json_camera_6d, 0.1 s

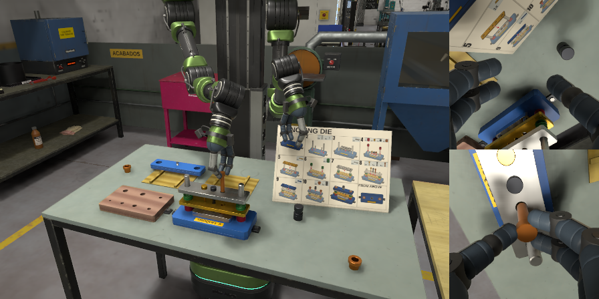R -9 68 1013, 6 88 47, 51 -44 74, 9, tips 0 -14 144, 12 12 146, -12 13 146. L 227 -33 1105, 2 91 40, 37 37 -85, 41, tips 0 29 145, 12 -28 146, -12 -29 147. Base. Camera 1540, -2 -92 -40
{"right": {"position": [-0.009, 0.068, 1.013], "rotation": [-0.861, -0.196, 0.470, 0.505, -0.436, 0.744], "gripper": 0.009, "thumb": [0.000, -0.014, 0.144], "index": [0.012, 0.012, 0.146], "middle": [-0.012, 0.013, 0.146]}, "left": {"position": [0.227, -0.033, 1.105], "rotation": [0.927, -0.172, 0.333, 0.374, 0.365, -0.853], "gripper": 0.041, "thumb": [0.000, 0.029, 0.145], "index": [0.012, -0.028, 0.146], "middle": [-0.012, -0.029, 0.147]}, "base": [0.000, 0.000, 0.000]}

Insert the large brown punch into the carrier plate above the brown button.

{"right": {"position": [-0.009, 0.077, 1.017], "rotation": [-0.861, -0.195, 0.470, 0.505, -0.435, 0.745], "gripper": 0.000, "thumb": [0.000, -0.005, 0.141], "index": [0.012, 0.003, 0.143], "middle": [-0.012, 0.006, 0.143]}, "left": {"position": [0.227, -0.034, 1.105], "rotation": [0.927, -0.172, 0.333, 0.374, 0.365, -0.853], "gripper": 0.041, "thumb": [0.000, 0.029, 0.145], "index": [0.012, -0.028, 0.146], "middle": [-0.012, -0.029, 0.147]}, "base": [0.000, 0.000, 0.000]}
